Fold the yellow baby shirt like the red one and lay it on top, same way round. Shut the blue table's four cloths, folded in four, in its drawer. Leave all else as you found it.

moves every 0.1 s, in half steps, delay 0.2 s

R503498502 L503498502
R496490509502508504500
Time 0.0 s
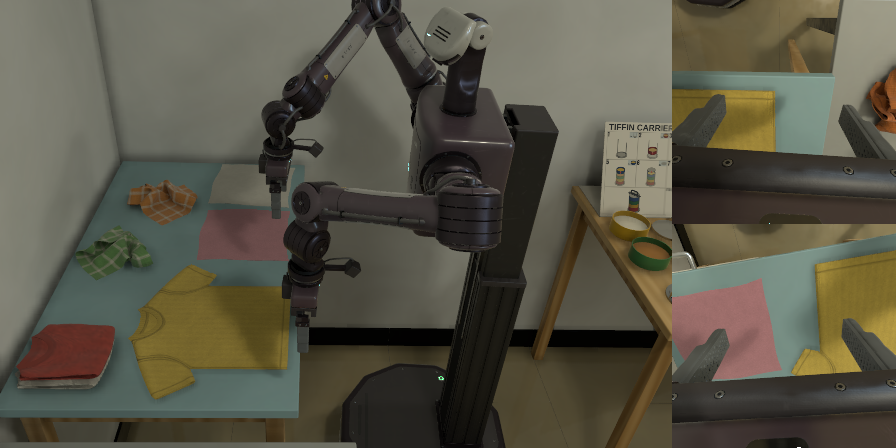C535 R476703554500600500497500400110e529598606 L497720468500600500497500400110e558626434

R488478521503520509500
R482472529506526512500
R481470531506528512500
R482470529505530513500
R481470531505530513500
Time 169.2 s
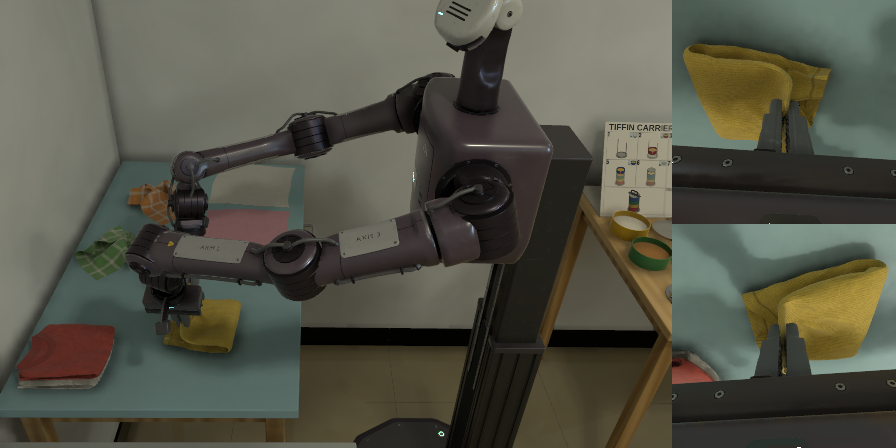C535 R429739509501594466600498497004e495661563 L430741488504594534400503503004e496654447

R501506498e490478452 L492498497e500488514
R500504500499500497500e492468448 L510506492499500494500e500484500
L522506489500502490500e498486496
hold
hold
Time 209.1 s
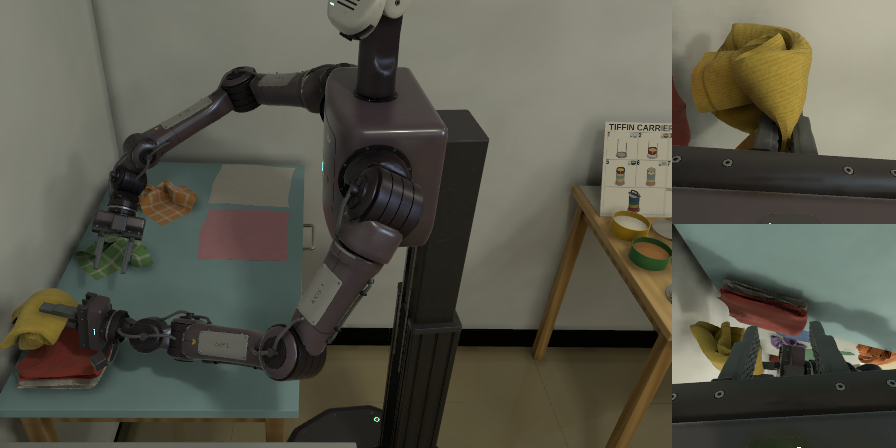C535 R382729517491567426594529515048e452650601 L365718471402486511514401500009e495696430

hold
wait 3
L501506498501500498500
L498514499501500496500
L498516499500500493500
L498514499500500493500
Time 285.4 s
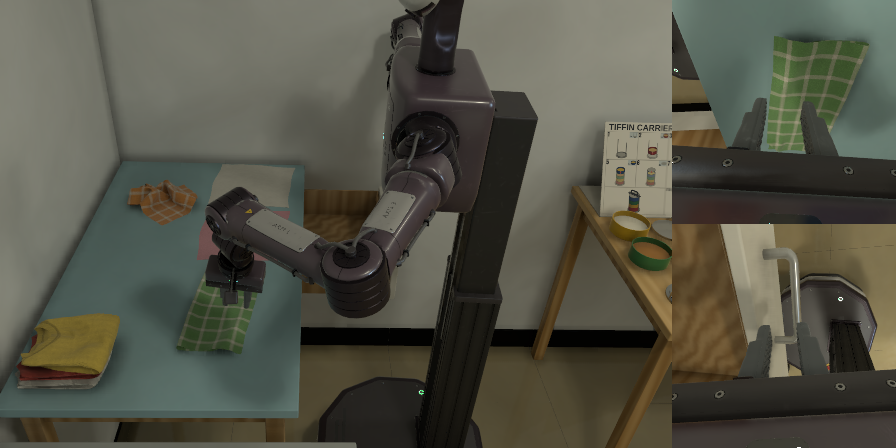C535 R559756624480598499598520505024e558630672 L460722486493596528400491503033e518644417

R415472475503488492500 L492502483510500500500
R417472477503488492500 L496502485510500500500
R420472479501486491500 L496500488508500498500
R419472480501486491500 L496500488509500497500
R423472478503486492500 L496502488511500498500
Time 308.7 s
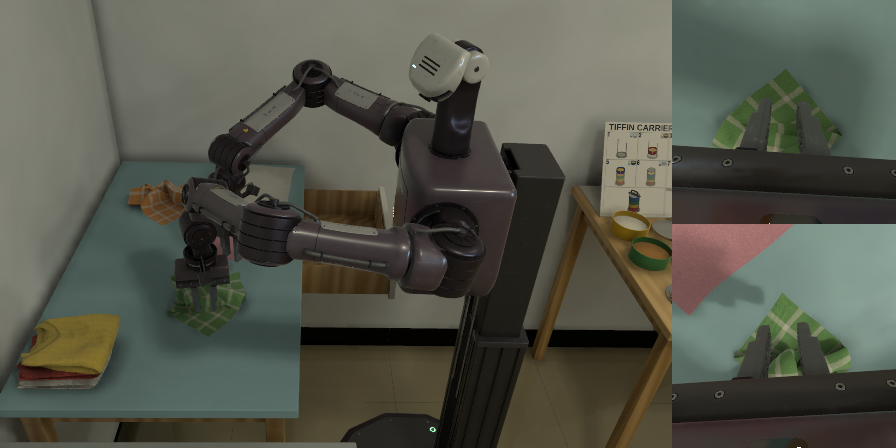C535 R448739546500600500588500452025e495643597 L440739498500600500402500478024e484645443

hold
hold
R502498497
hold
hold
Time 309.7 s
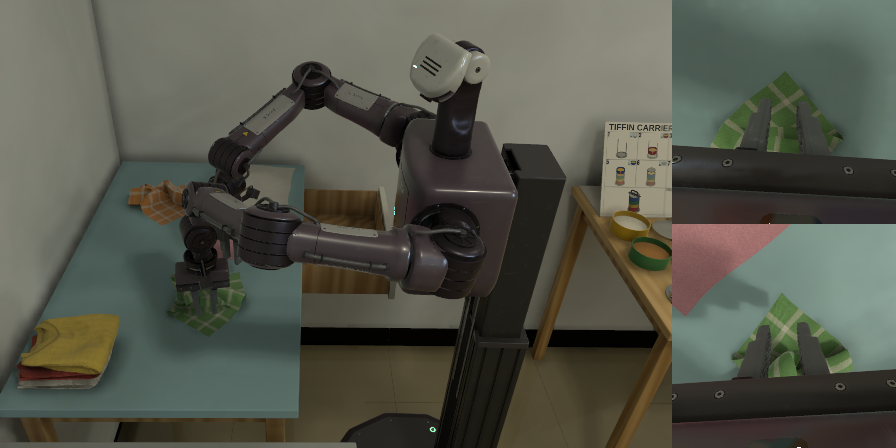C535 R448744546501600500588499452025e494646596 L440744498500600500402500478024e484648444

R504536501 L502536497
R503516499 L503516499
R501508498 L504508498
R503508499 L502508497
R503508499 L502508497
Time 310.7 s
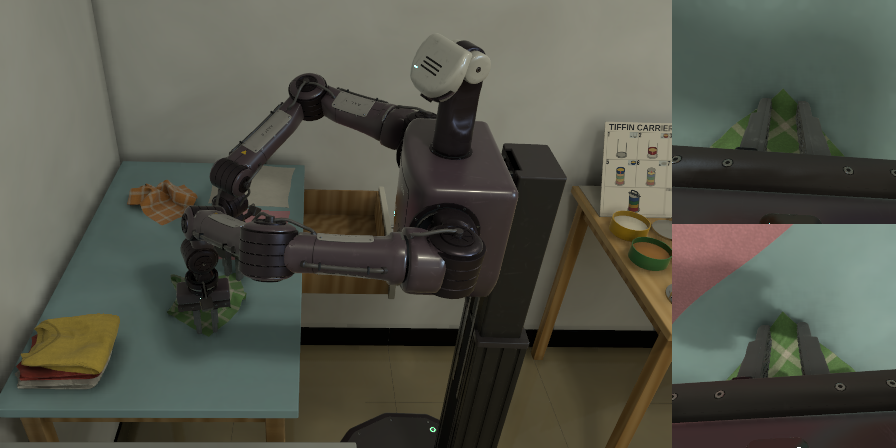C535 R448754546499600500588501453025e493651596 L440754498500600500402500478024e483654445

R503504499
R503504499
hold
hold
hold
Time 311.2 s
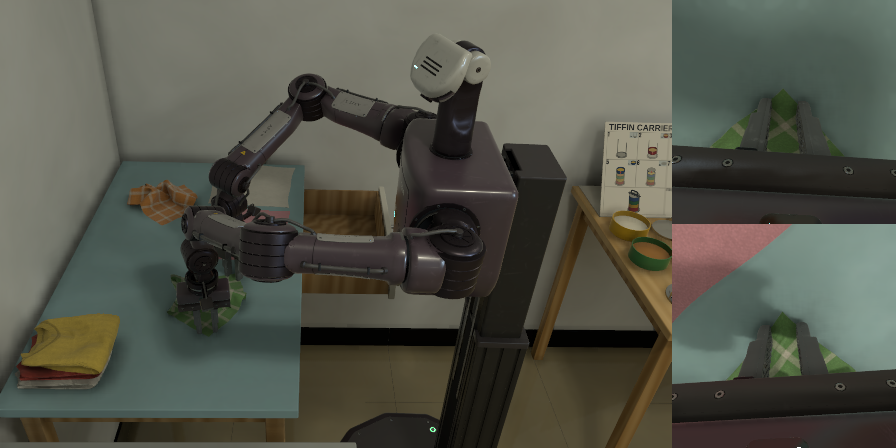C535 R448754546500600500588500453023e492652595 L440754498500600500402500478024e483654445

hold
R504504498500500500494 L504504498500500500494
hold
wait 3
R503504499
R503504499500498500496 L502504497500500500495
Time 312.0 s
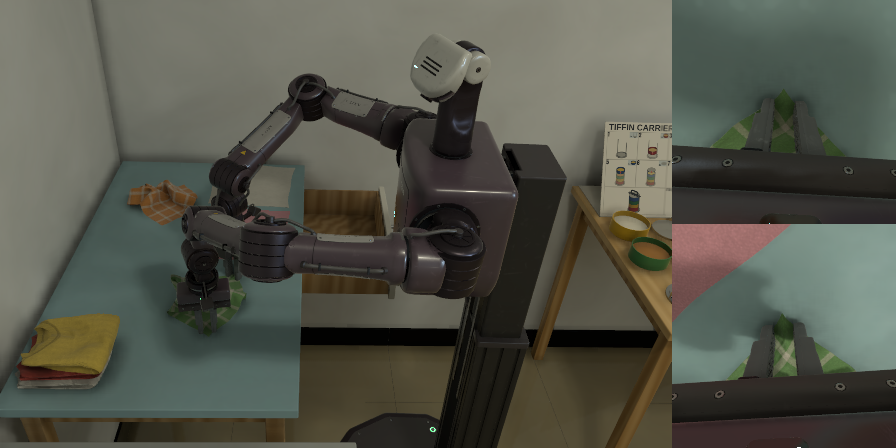C535 R448754546500600500588500453018e492652595 L440754498500600500402500478018e483654445

hold
hold
hold
R503504499502500501495 L504504498500500500496
hold
hold
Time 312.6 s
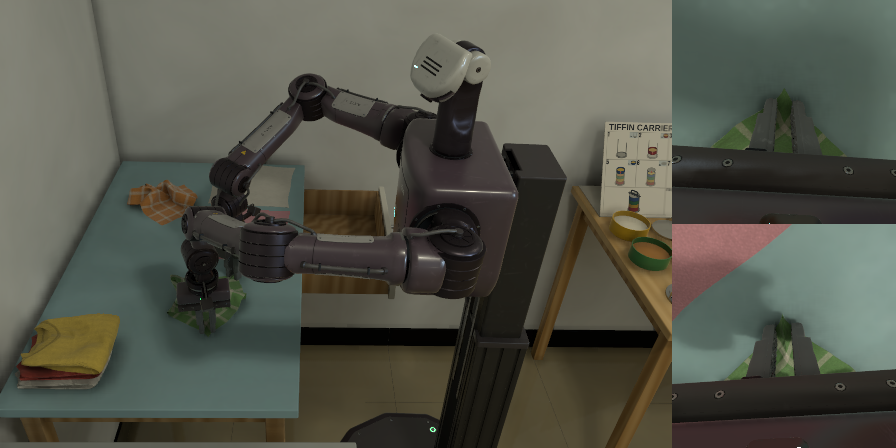C535 R448754546499600500589500454008e493652596 L440754498500600500402500479009e483654445

L501504498
R503504499501500498497 L501504498500500500497
hold
R503504499500500500505 L504504498500500500505
hold
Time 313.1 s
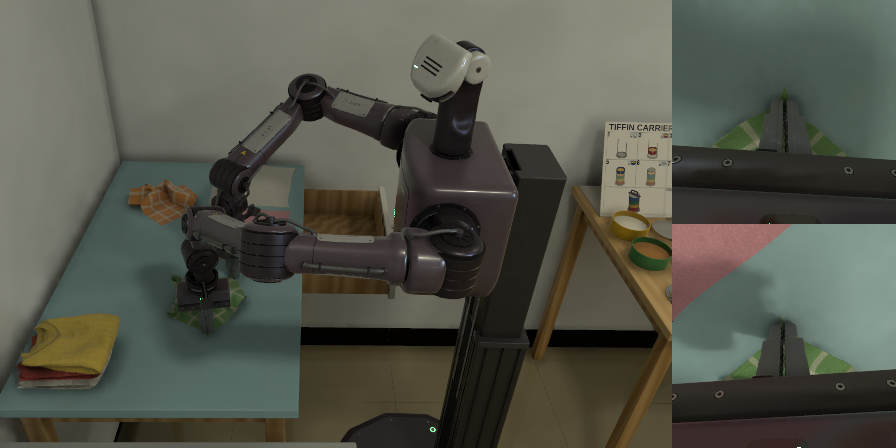C535 R448754546500600500589500454002e492652595 L440754498500600500402500479002e483654445

R503504499500500500495
hold
L504504498500500500495
hold
hold
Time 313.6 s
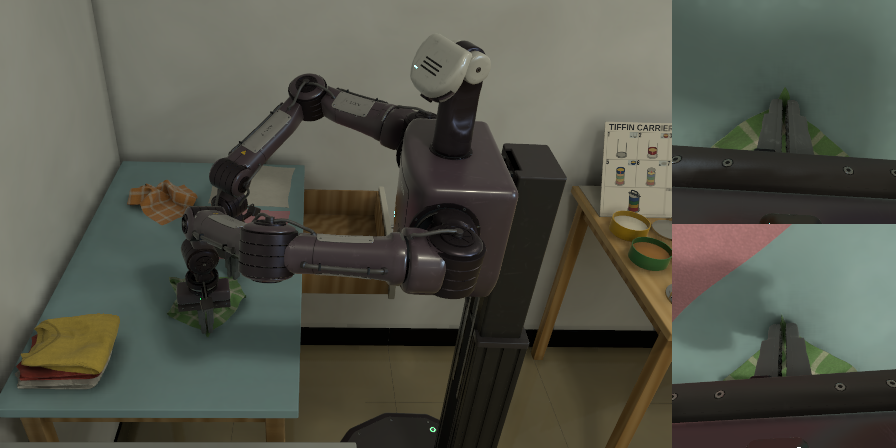C535 R447754546499600500588501453002e493652596 L440754498499600500402499479004e483654445

hold
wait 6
R504496501 L502496497
R504482501 L502482497
R504468498 L503468499
R504462498e501478496 L506462499
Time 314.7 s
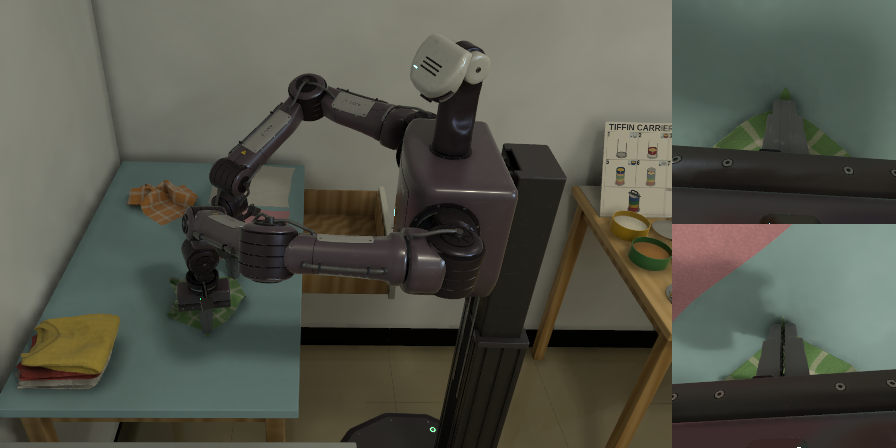C535 R448754547499600500588500453002e493651596 L440754498500600500402500479000e483654444

R504462498 L506462499e502476504
R504462498 L504464498
R501472498 L501472498
R501488498
hold
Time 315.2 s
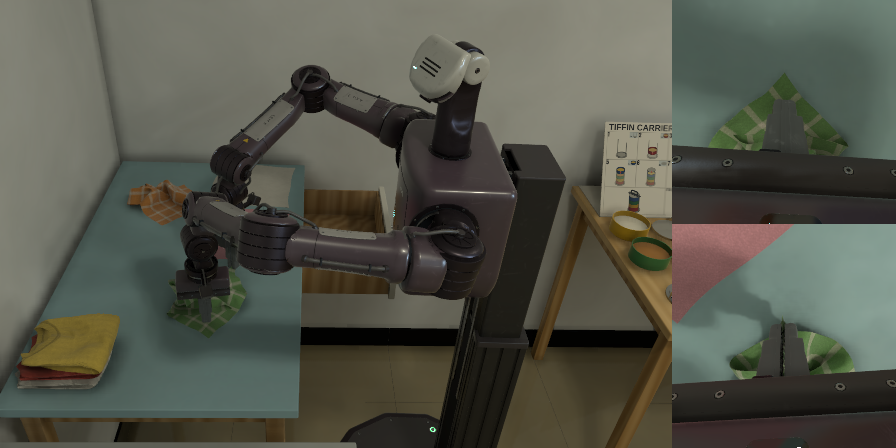C535 R448744546499600500588501453002e494646597 L440744498499600500402499479000e484648443

L504500498
hold
hold
hold
R504498498 L502500494
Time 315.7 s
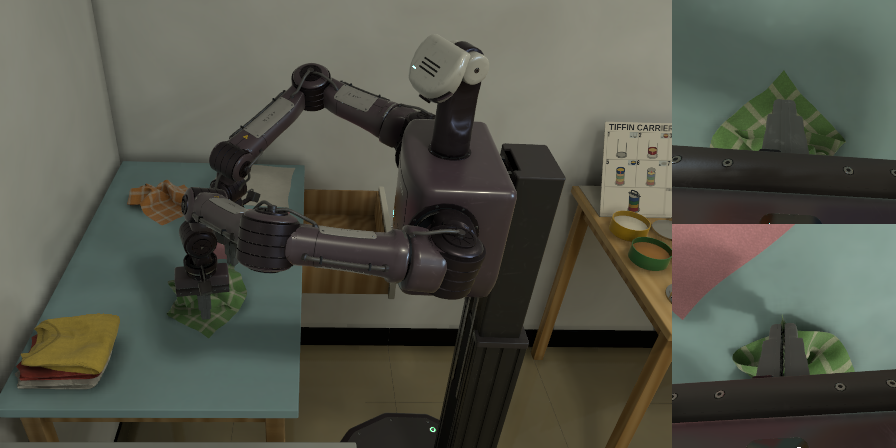C535 R448743546499600500589500453002e494645597 L440743498499600500402500479000e484647443

hold
hold
R502494497 L503496495501498498500
R495478494498502499500 L502478482501492498500
R486460488497504501500 L500458471503484499500
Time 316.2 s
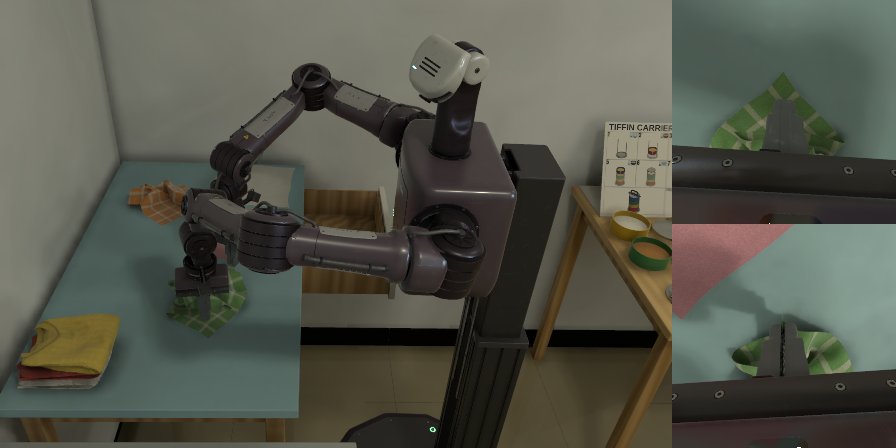C535 R448743546499600500588500453002e494645597 L440743497500600500402500478000e484647442

R483450483497504501500 L503450468504480501500
R483450483496504499500 L503452463506480499500e509474465
R481452485496504499500 L502452465506480499500e512464472
R480452486496504499500e496472481 L500452468504480501500e514470469
R483452486496504499500e499464477 L503452468504480501500e513480470
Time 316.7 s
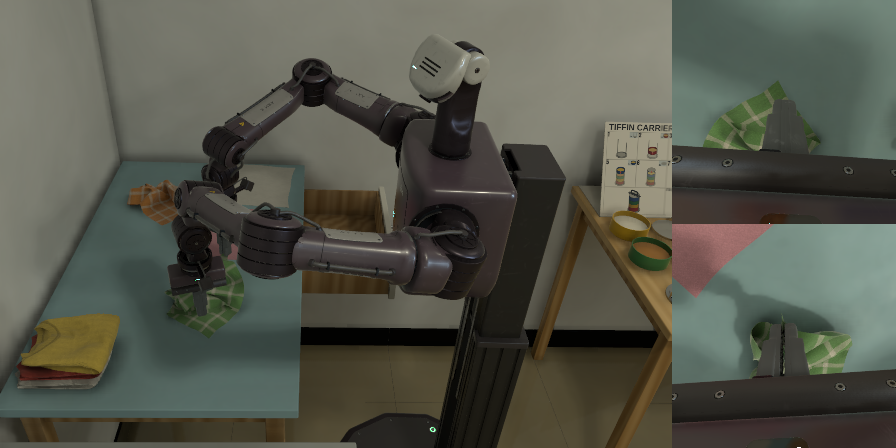C535 R442730542500600496586498450002e494641595 L440730488500600505409502460000e487640432

R483450486494506501500e499470480 L504452466504480498500e515474474
R484452484496506499500e499472477 L501452467504480498500e518468478
R486452485496504499500e498468474 L501452467506482499500e517472475
R495452482496504499500e502472482 L507452468506488499500e518474474
R508450478496504499500e504480491 L512450469506492499500e523468477
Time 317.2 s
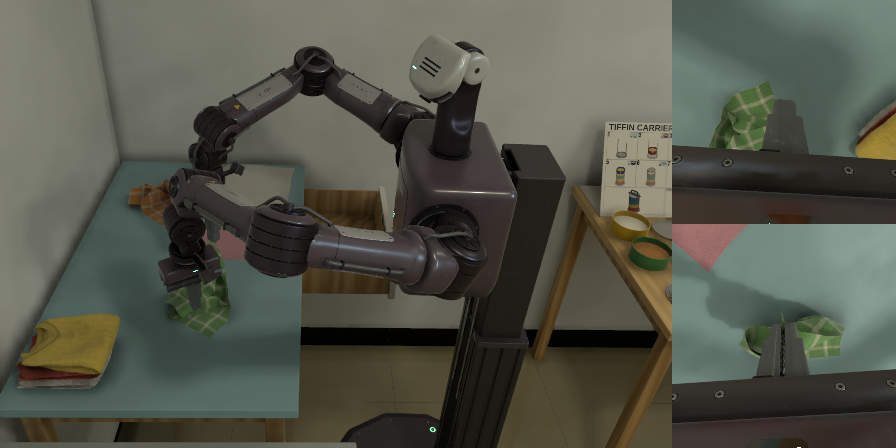C535 R437718539500600492584495446002e495631590 L439718480500600509417505445000e492632422

R514450476496504499500e507476490 L515450471506494499500e525470478
R514450476494504501500e511470488 L515450471504494501500
R514450476494504498500e508474488 L513450470504494501500
R514452476494502498500e505480489 L513452470504494498500e526472484
R511452476494502498500e509476487 L513452470504494498500e526470487
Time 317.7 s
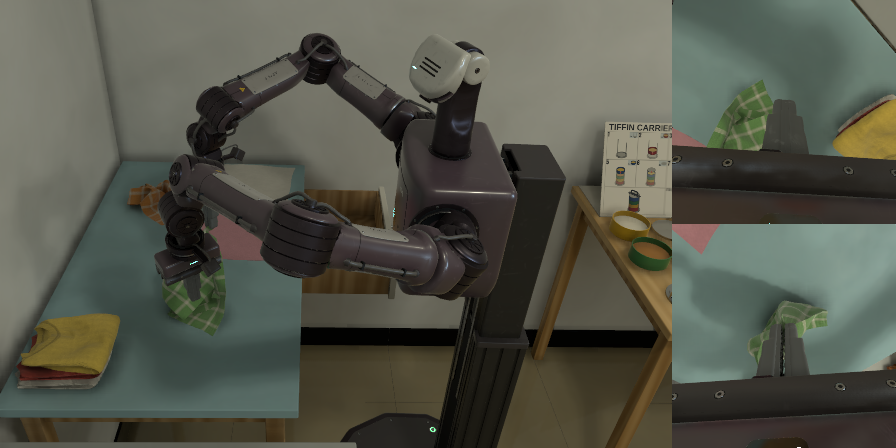C535 R440704532500599487582492443002e498624589 L442704472499599514421507440000e500625413

R513452477496504499500e511470484 L513452470506494499500e524480483
R513450477496504499500e509474487 L513450470506494499500e524482483
R514450476494504498500e508482488 L513450470506494499500e527474489
R514450476494504498500e510478485 L512452472506494499500e528476490
R514454476496504499500e511474484 L515454471506494499500
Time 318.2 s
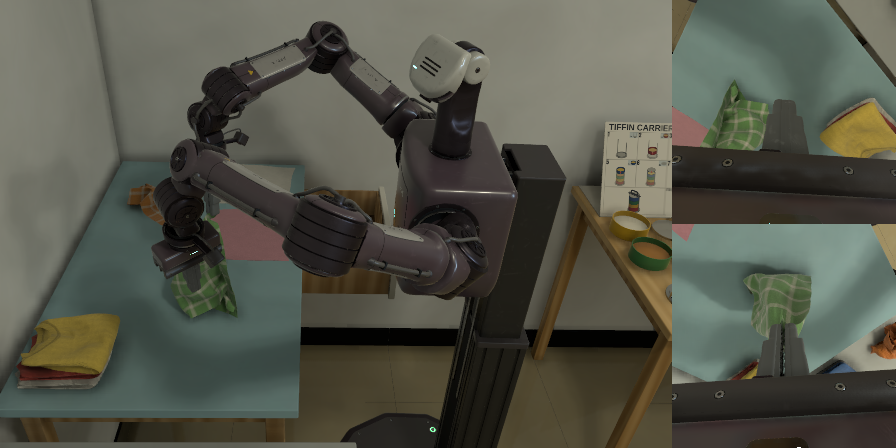C535 R443691526501598482580489441002e501616587 L445691463499598519424512436000e509617407

R520472468496502499500e506484487 L521472463
R526492459496500499500 L527490458503500499500
R529500454496500499500 L529500454503500499500
R530500453496500499500 L529500454503500499500
R529500454 L531500456503500499500
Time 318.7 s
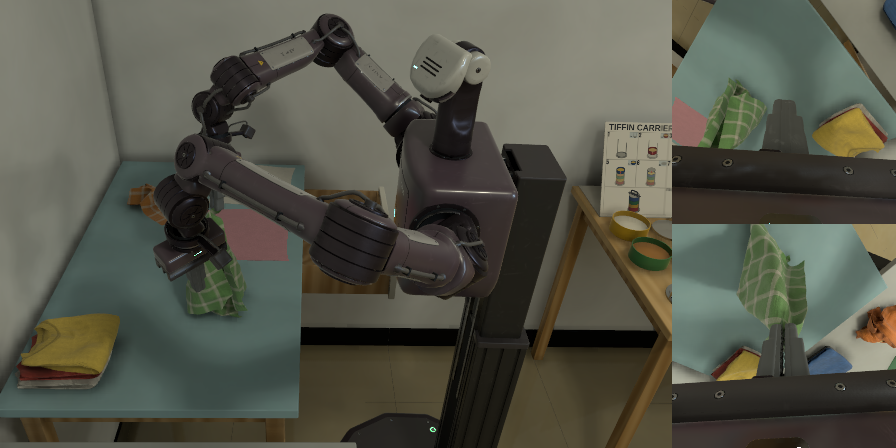C535 R448685516501597478579486441002e503613584 L451685452499597523426515434000e517616399

R529500457497500501500 L531498456503500499500
R531498456494500501500 L531498456503500502500
R528498459 L529498462502500501500
R519498476 L518498478
R508500496498500499500 L506500495
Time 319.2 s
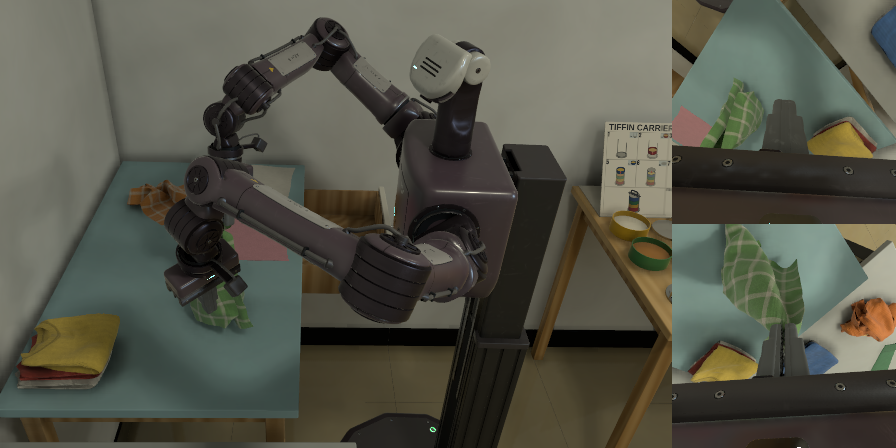C535 R455685503500597475579484441002e501614582 L458685440498597526426516435000e527621389

L501500503500500500500
hold
hold
hold
hold
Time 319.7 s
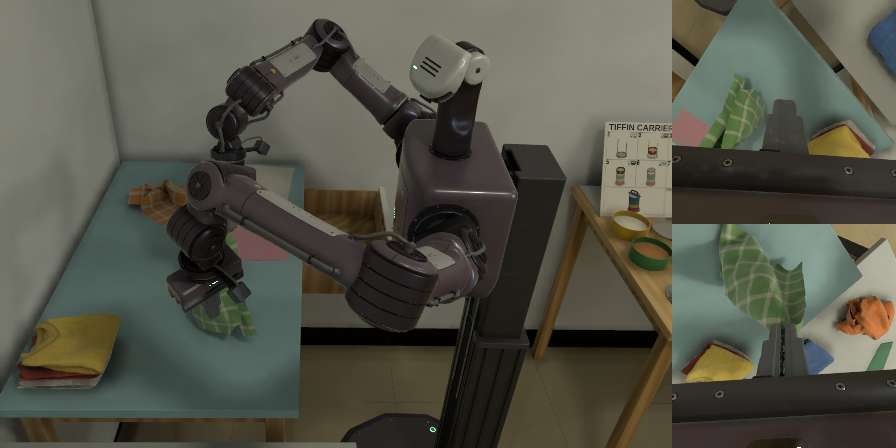C535 R456685502501597474579483441002e501615582 L458685439499597526426517435000e527622388

R503498502 L505496503
hold
L502498504
R502498504
hold
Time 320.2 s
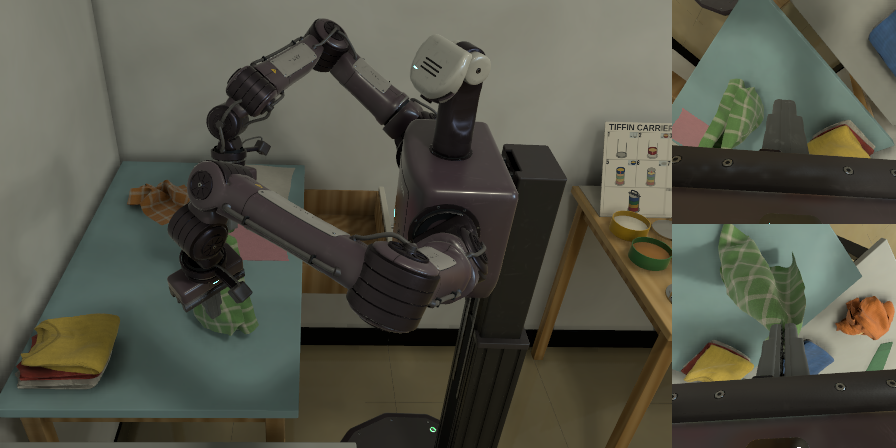C535 R456685502501597474579484441002e501615582 L459685439499597526426517435000e527622388

hold
hold
hold
hold
hold
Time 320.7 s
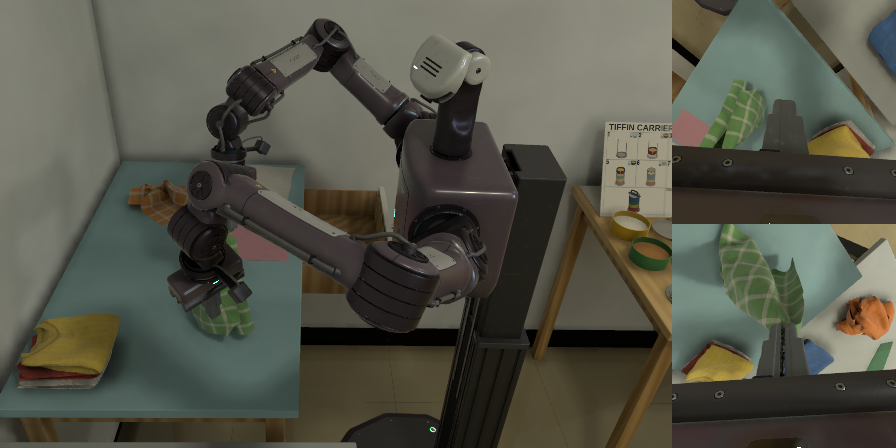C535 R456685502501597474579484441002e501615582 L459685439499597526426517435000e527622388

hold
hold
hold
hold
hold
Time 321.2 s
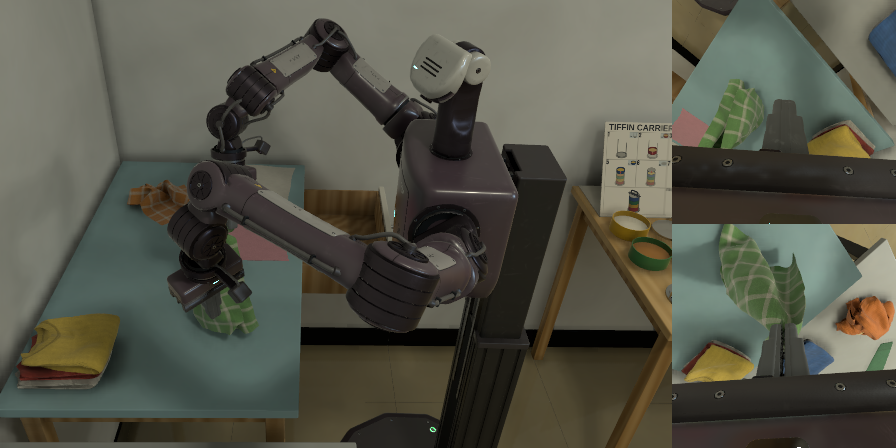C535 R456685502501597474579484441002e501615582 L459685439499597526426517435000e527622388

hold
hold
hold
hold
hold
hold
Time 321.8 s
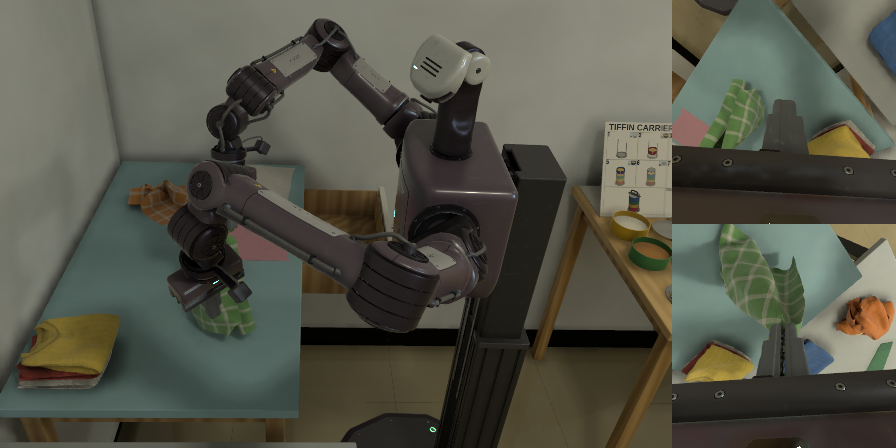C535 R456685502501597474579484441002e501615582 L459685439499597526426517435000e527622388

hold
hold
hold
hold
hold
hold
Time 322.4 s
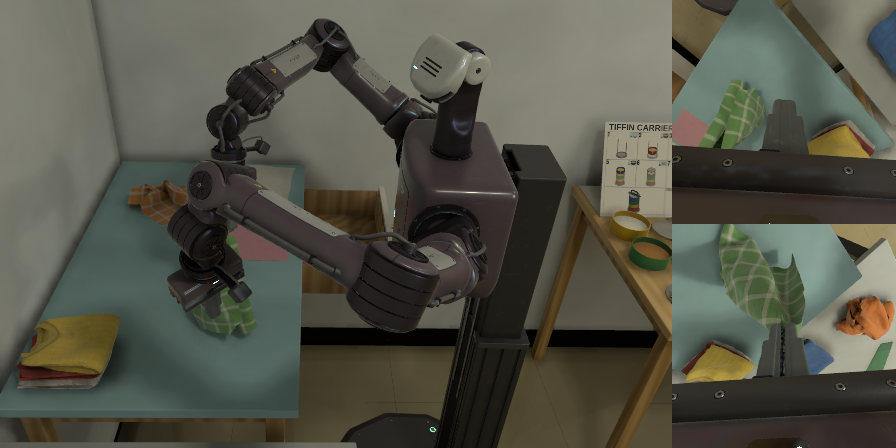C535 R456685502501597474579484441002e501615582 L459685439499597526426517435000e527622388

hold
hold
hold
hold
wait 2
R503488502 L502510508511506505510
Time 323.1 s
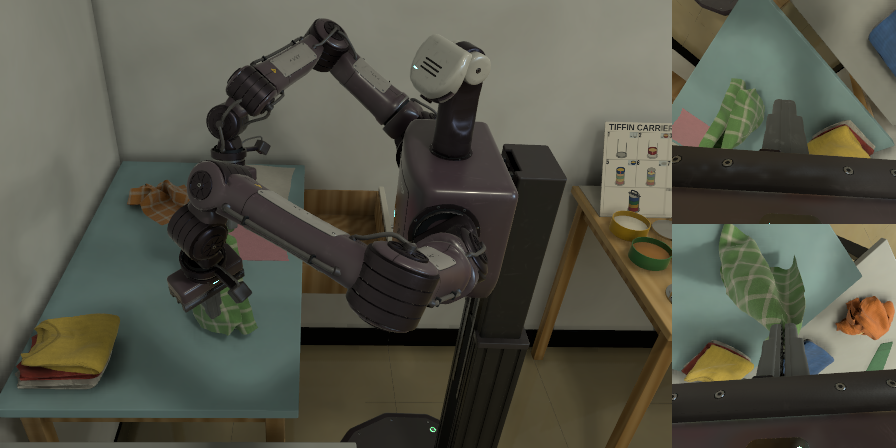C535 R456685502501597474579484441002e501615582 L459685439499597526426517435000e527622388

R502476504e509486494 L501522513519514511500
R503470502497500501500 L500526510523516513500
R503470502 L500524510524516514515e521538473
R502470504 L501524513524516514500
R502472504 L500522514524516514514
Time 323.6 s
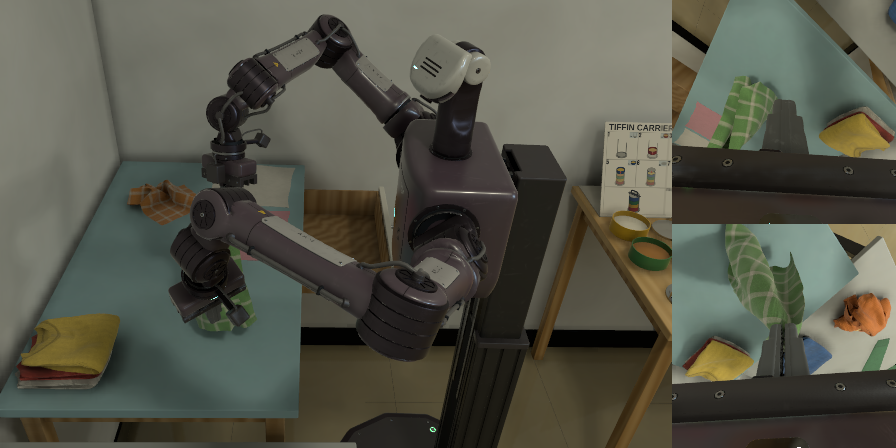C535 R456679502501596473579483441002e503612582 L458690441494591542418520447006e532630382

R502472504498500499500 L500524514524516511500e512548479
R502472504 L501524513524514511505e510550482
R502472504497500501500 L502522511524514514500
R502470504 L502522511524516514505
R504470505497500501500e511486491 L502522511523516513500
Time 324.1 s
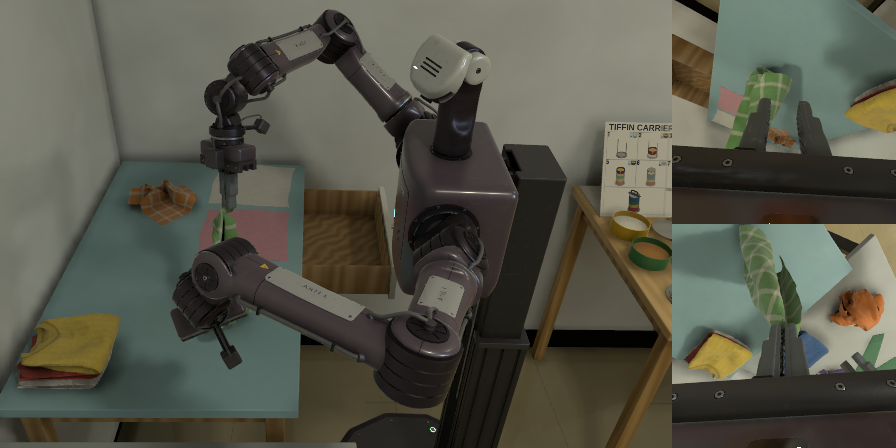C535 R456671502501596472579482442002e505609581 L458697444491577563409519464025e537643376

R502472504e512482489 L502522511523514513505
R502472504498500499500e508486488 L502522511525514513500
R502472504e508488488 L502522511525516513505
R503474502497500501500e510488490 L502524511523516513500
R501472503e512486489 L502522511523514513505
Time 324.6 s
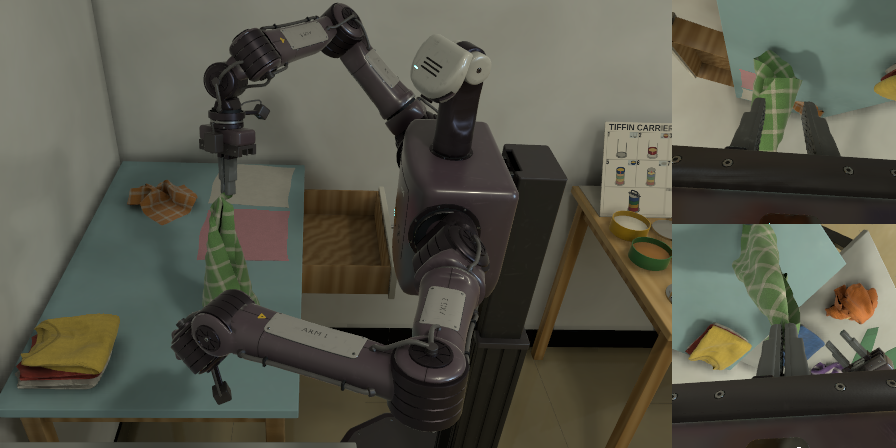C535 R456664503501596471579481442002e508605580 L458704447494560580403514482040e539649374

R502470504 L505520511523514513500
R504470505498500499500 L505520511523516513504
R502472504 L503522509524516514500
R502474504 L502520508524514511500
R503484502 L504512505514508507500
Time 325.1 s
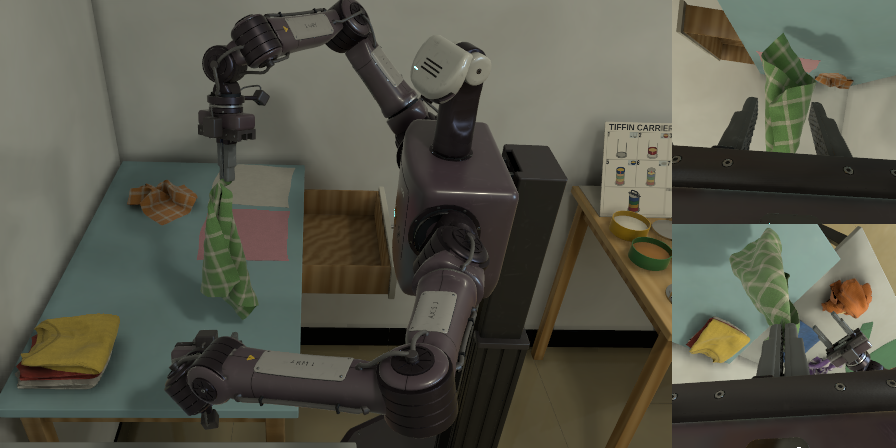C535 R456656503501595469579480442002e512602578 L458710449501540592400503499049e536653375

hold
R505498503497498501500
hold
R502500504500500500500
hold
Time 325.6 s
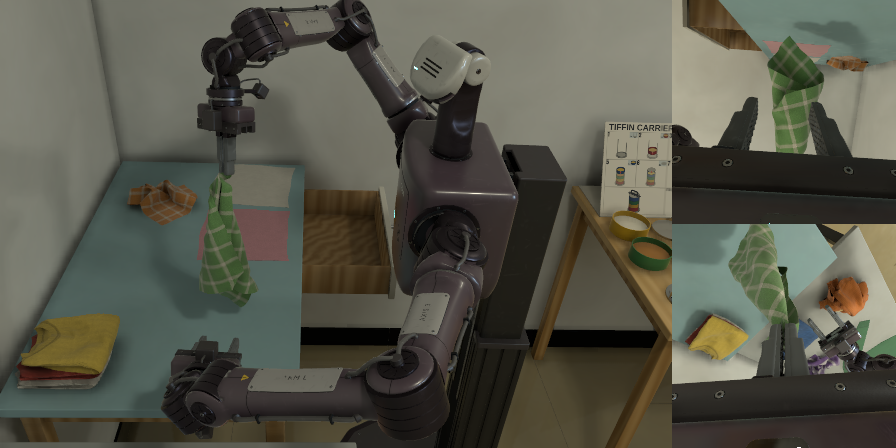C535 R456654503501595468580480443002e512601578 L458712449503534594400500503049e534654375

hold
hold
hold
R503500507 L502498504
L501498506
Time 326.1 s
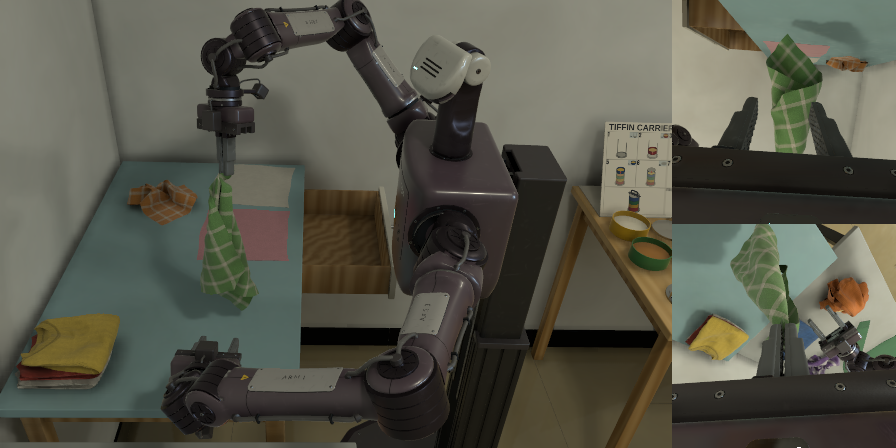C535 R456654503501595469580480443002e512601577 L458712449503534594400500503049e534654375

R501500506
hold
hold
hold
hold
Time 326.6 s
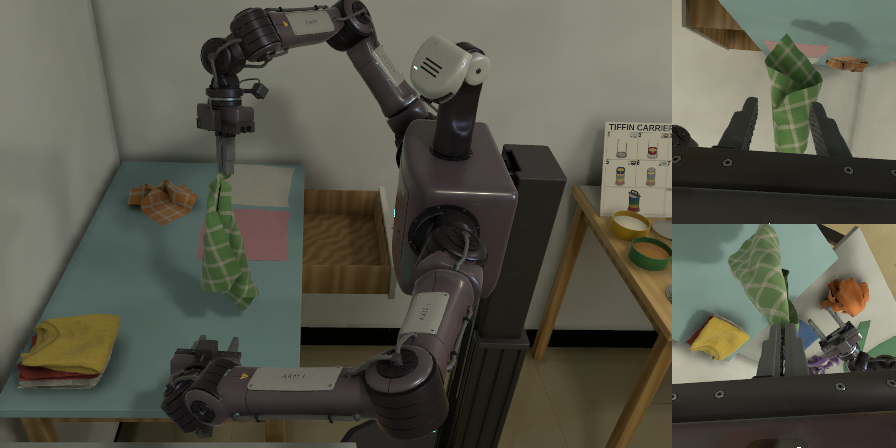C535 R456654504501595469580480443002e512601578 L458712450503534594400500503049e534654376

hold
hold
hold
hold
hold
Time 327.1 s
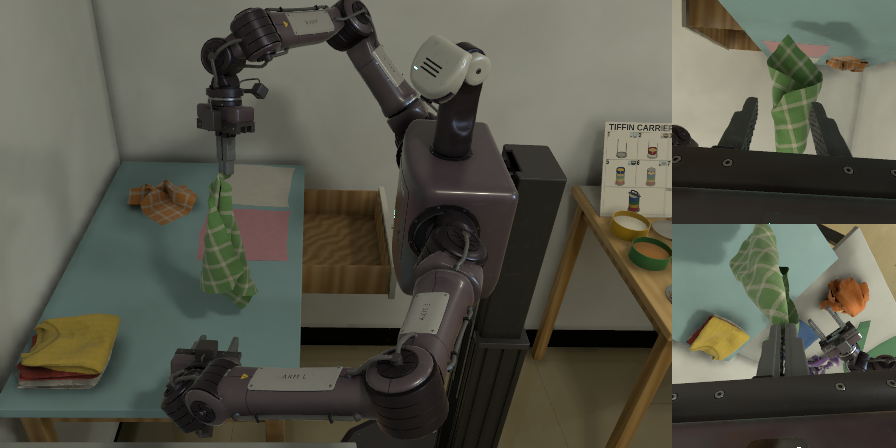C535 R456654504501595469580480443002e512601578 L458712450503534594400500503049e534654376

hold
hold
hold
hold
hold
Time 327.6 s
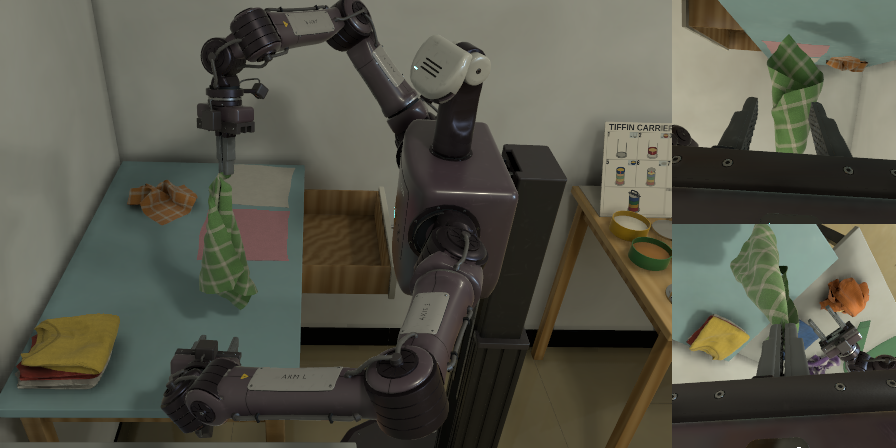C535 R456654504501595469580480443002e512601578 L458712450503534594400500503049e534654376

hold
hold
hold
hold
hold
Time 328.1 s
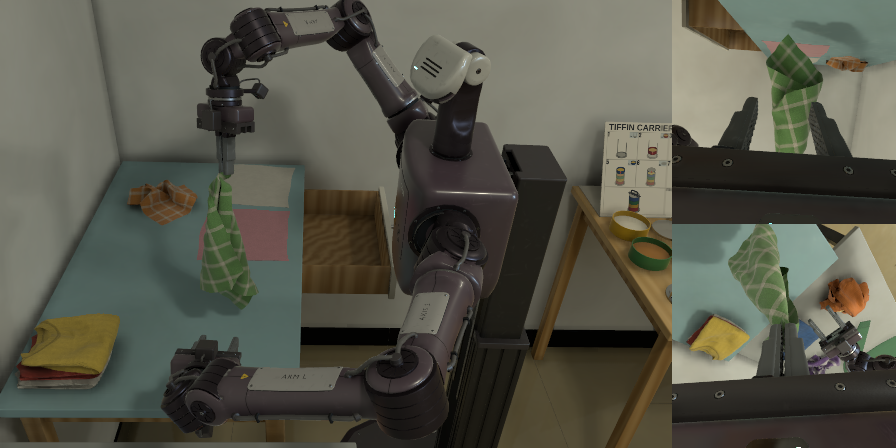C535 R456654504501595469580480443002e512601578 L458712450503534594400500503049e534654376

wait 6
R502498501500502500500 L502496504500498500500
R497498501499514502500e500498500 L504490512500490500500
R493500500497526501500e504498505 L504482522500480500496
R493498500497530501500 L505476528500474500500
R493496500497532501500 L504476529502474501494
R491498499497532501500 L502476528502474501500
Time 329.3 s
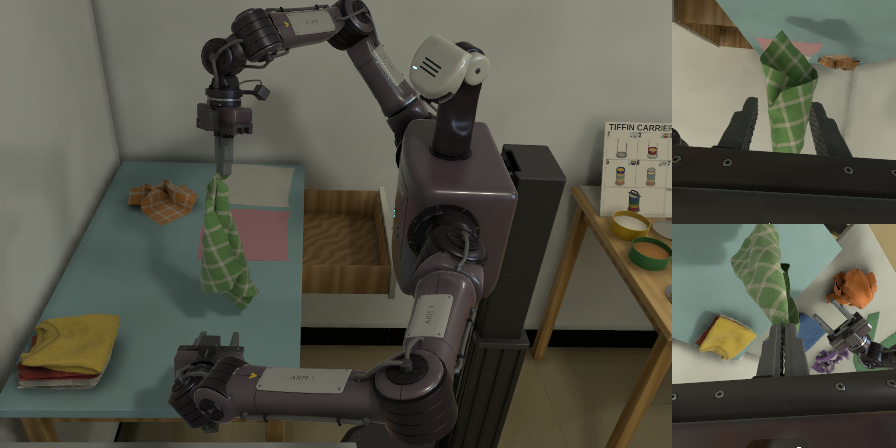C535 R454654503497595468571480433002e513601579 L458710453493534594400500493049e541656373

R488502499497530501500 L502478526502474501500
R488502499498530499500 L503478527502474501500
R490498500497532501500 L503478527502476501496
R490498500499532502500 L503476527502476501500
R492498502499530502500 L503476527500474500500
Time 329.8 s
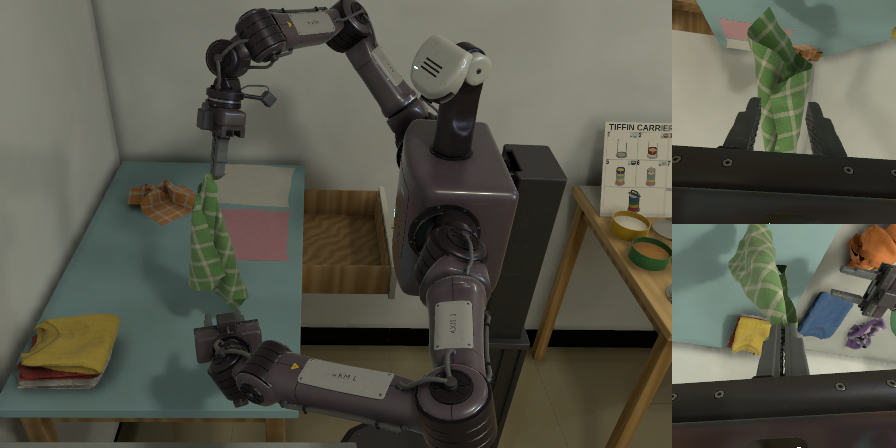C535 R450654502488594469548478415002e511603580 L458704460470533590405500468039e552659372

R490498500497530501500 L505478525500474500500
R490500500497532501500e497498491 L505478525502474501496
R490500500497532501500 L503478527502476501500
R490498500497530501500 L503478527500476500500
R490498500497530501500 L505478525500474500500
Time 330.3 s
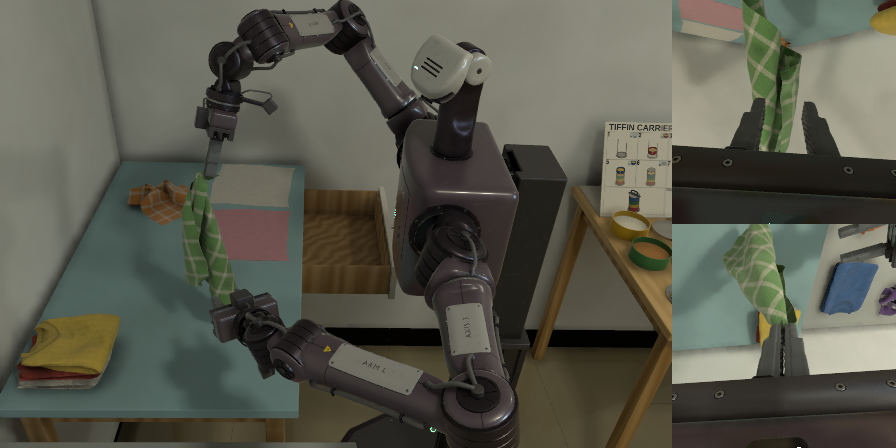C535 R447654502478594472521477405002e510603579 L459698467449532580416500446035e558660371

R492498502500528500500 L504480522502476501500
R496498502500518500500 L504486515502486501500
L503494507500496500497
L502498501499500502497
L502500501499500502497
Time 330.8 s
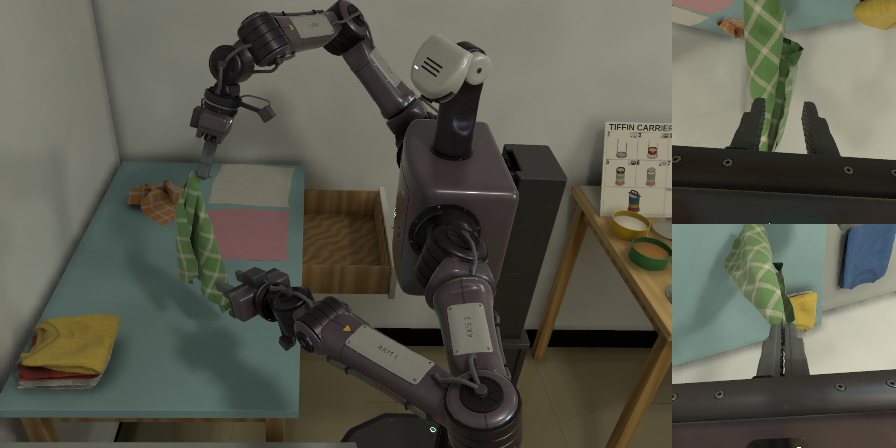C535 R444654501472593477499476403002e509603576 L459694472435531569427501431035e558660371

L503500502
hold
hold
hold
hold
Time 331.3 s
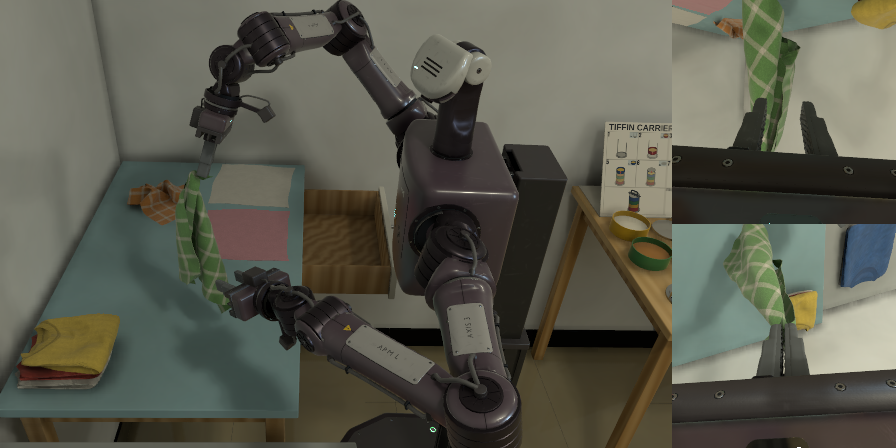C535 R444654502472593477499476403002e509603577 L459694472434531569427500431032e558660371

hold
hold
hold
hold
hold
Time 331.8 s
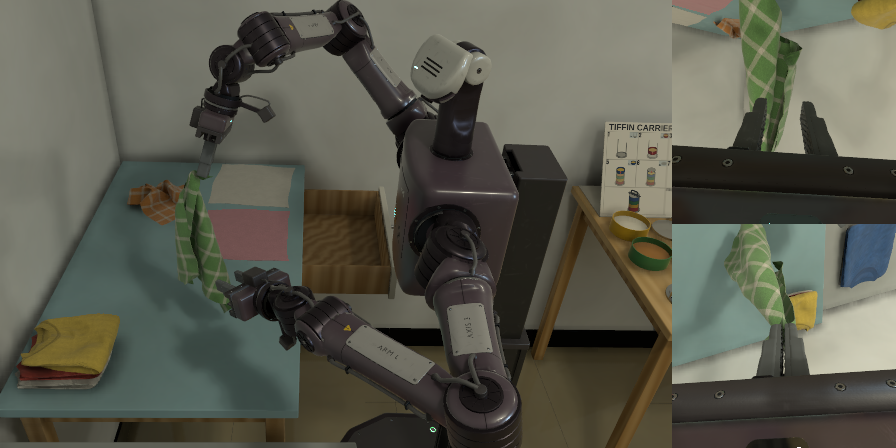C535 R444654502472593477499476403002e509603577 L459694472435531569427500431032e558660371

hold
hold
hold
hold
hold
